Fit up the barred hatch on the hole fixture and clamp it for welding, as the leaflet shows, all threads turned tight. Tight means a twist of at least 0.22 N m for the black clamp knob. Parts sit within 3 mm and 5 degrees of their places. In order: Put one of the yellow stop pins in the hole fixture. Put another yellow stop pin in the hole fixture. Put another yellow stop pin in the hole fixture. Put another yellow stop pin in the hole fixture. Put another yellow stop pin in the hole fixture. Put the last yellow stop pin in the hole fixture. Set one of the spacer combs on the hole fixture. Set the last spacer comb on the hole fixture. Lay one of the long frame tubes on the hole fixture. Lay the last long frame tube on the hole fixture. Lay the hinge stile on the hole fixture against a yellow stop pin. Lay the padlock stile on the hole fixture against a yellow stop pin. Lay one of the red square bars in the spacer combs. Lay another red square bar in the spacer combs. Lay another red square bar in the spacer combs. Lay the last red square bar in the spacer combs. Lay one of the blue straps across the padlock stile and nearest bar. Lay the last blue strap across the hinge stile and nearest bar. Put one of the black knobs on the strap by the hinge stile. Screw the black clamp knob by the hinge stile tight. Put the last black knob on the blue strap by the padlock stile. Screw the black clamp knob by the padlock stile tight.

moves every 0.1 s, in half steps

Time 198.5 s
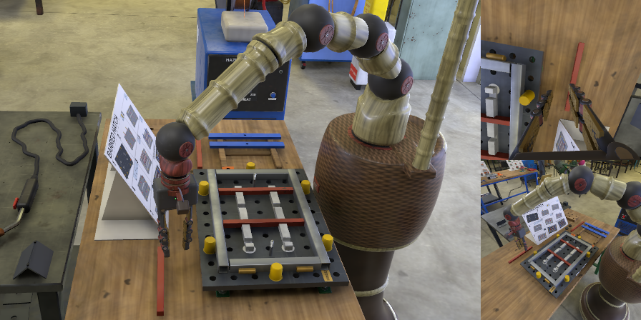C531 R477708488501600501405501470036e549592551

R462532473498530501500
R473540482498522501500
R484536492500512503500
R496520498
R503504500
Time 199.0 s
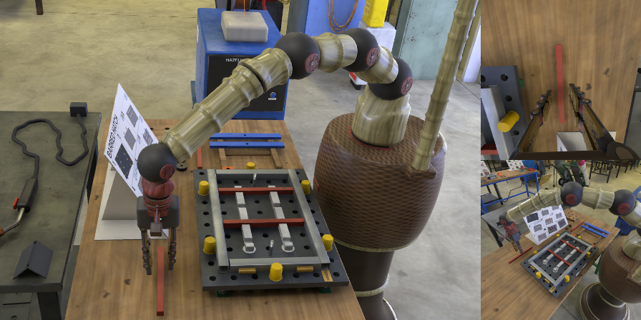C531 R470718483501600501401501487036e544606547

R502498503498500501500
hold
hold
hold
R504498502
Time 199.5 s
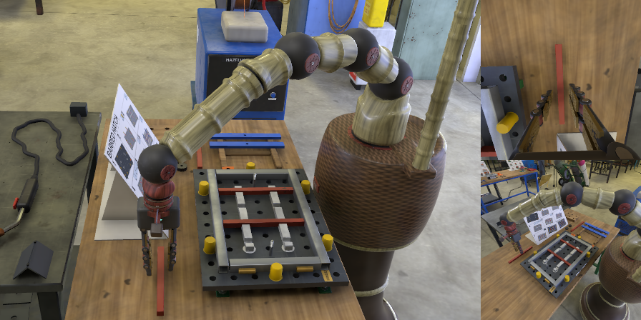C531 R470718483500600500401500487036e544606547

R504502502
R502516503
R501528504
R501532504
R502530503
